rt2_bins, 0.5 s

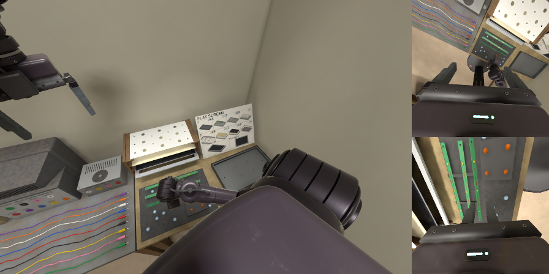R 388 -106 140, 25 -10 -96, -89 36 -27, 24. L 512 25 604, 0 0 -100, 0 -100 0, 110. Base. Head -43 47. Camera 114 -55 805, 50 -46 -73, -68 -73 0

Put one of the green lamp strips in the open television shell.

0 147 122 115 133 141 126 200 128 128 128 128 128 128 0 128 128 128 128 128
